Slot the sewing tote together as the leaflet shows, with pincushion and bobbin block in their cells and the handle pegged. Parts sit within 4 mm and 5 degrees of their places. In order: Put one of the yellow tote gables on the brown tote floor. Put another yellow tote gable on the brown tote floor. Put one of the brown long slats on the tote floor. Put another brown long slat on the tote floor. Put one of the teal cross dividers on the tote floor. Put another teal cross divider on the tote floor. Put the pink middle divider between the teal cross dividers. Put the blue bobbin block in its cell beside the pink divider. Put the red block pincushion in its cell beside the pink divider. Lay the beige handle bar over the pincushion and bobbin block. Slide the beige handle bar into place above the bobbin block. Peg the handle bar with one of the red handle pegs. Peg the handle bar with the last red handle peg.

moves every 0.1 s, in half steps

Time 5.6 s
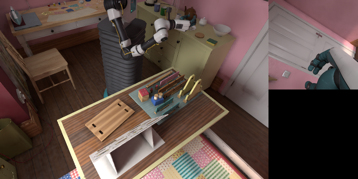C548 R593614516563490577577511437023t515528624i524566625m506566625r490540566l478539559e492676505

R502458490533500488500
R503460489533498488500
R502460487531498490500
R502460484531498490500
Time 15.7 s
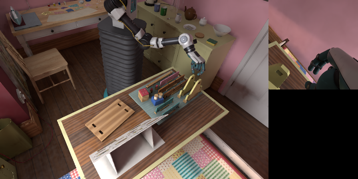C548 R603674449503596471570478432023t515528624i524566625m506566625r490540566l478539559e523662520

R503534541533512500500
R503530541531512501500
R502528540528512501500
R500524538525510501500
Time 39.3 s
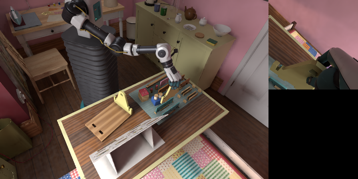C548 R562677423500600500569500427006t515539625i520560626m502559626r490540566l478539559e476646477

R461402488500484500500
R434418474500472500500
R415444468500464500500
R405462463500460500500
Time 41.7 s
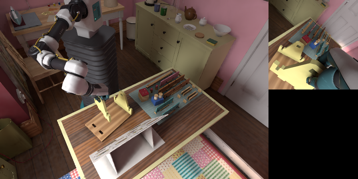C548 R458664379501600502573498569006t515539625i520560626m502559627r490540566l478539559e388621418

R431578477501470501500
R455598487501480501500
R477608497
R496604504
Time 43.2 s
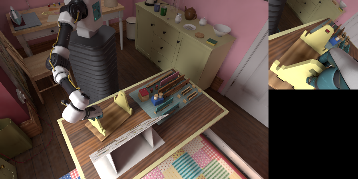C548 R448700376500600503561498579006t515539625i520560626m502559627r490540566l478539559e400641423

hold
hold
hold
R497502506
R496508507500498497500
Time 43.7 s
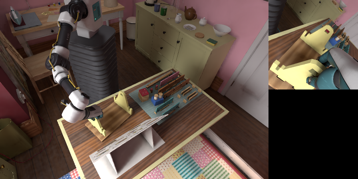C548 R448700376500600503561498579006t515539625i520560626m502559627r490540566l478539559e400641423

hold
R500500506
hold
hold
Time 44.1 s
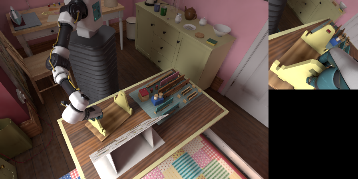C548 R447702376502600503561497580006t515539625i520560626m502559627r490540566l478539559e400641423

R498494504
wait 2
R498496504
R498498504501500499500
R498500504
R500502506
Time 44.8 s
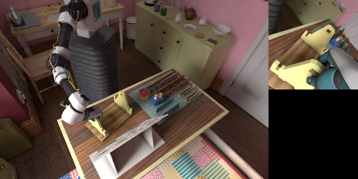C548 R447702376502600504561496579006t515539625i520560626m502559627r490540566l478539559e401641423

R500504506
R500506506
R498506504
R498504504
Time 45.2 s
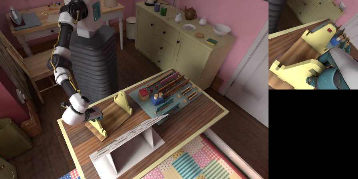C548 R447704376502600504560496580006t515539625i520560626m502559627r490540566l478539559e402642423

R498504504
R500504506
R500504506
hold
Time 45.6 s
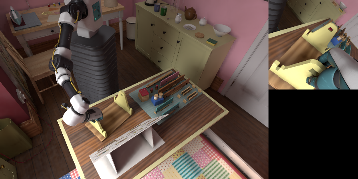C548 R447706376502600504560496580006t515539625i520560626m502559627r490540566l478539559e403643424

R498498504
R498496504
hold
hold
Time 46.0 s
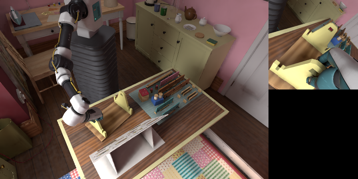C548 R447706376502600504560496580006t515539625i520560626m502559627r490540566l478539559e403643424

hold
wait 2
Rt498503499i500488496m501492497
R498494504t500501500i500498500m500499500
Rt500499500i500502500m500502500
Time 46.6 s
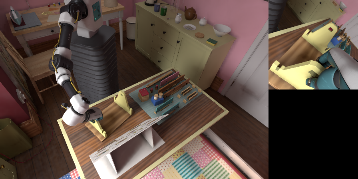C548 R447706376502600504560496580008t515535626i520559626m503558626r490540566l478539559e403643424

R498490504t500499499i499505500m499505500
R500472506t500492499i500508500m500508500
R501448504t500488498i502511499m502510499
R498426504t500492499i503505499m503504499
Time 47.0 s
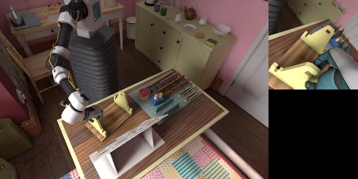C548 R447700376502600503560496580027t515527624i521570625m503568626r490540566l478539559e400641423

R498416504t500497500i503499500m503500499
R498418504t500501500
R500428506m501499500
R500454506501500501500i501499500
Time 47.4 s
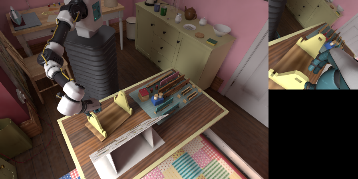C548 R447685376502600503560496580026t515527624i523567626m506567625r490540566l478539559e394633420

hold
hold
hold
hold
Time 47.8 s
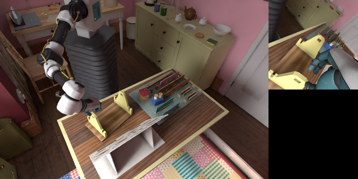C548 R447684376501600504560496580026t515527624i524567626m506567626r490540566l478539559e393632420

hold
hold
hold
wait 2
B502504504
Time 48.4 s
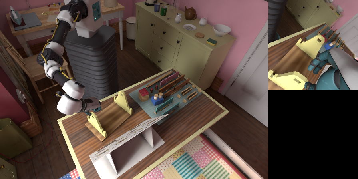C548 R447684376502600504560496580026t515527624i524567626m506567626r490540566l478539559e394632420

B509514517
B518527534
B525537546
B526541549
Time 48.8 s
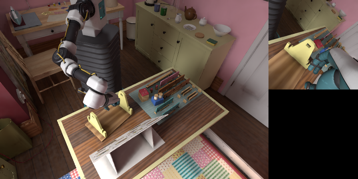C548 R476684388501600504552496585026t515527624i524567626m506567626r490540566l478539559e413632425

B524538545
R490498501 B518527533
B508512516
hold
